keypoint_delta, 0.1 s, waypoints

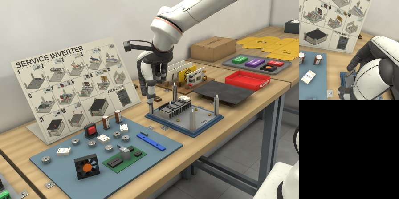R -39 399 901, -9 100 -1, -27 -2 96, 28, tips 21 32 177, 21 102 178, 9 61 105, -14 57 94, -30 56 85. Base. Camera 512, -3 42 91, 100 7 0

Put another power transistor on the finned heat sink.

R476518474476497494489497505t500500500i500500500m500500500r500500500l500500500
